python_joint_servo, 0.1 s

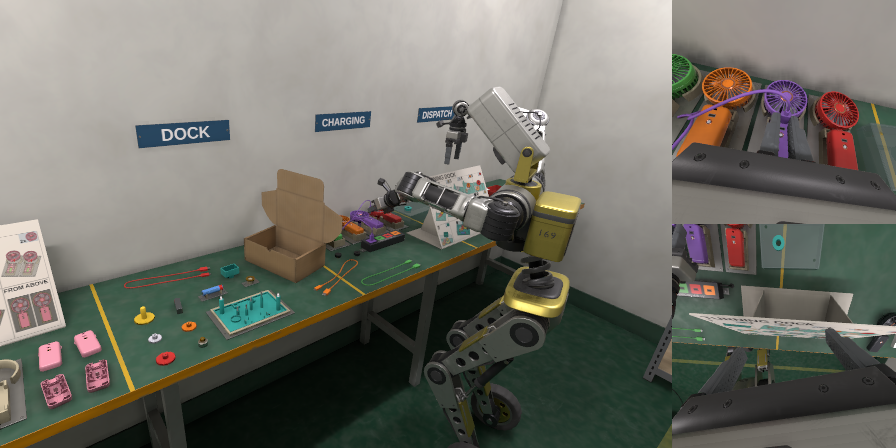R joints -14 130 29 98 -50 94 -156, 381 -342 1111, 0 0 -100, 0 -100 0, 110. L joints 95 -10 -121 61 -129 42 86, 628 -130 877, 76 -25 -60, -31 -95 0, 12. Torso joints 345. Base. Camera -134 1325 1507, 50 -77 -40, -83 -56 5
right.servo_j([-0.239, 2.262, 0.507, 1.705, -0.881, 1.643, -2.719])
right.gripper.move(0.110)
left.servo_j([1.665, -0.177, -2.110, 1.060, -2.252, 0.725, 1.493])
left.gripper.move(0.012)
torso.move(0.345)
base.move(0.000, 0.000, 0.000)

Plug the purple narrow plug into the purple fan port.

left.servo_j([1.658, -0.184, -2.112, 1.050, -2.254, 0.728, 1.496])
left.gripper.move(0.000)
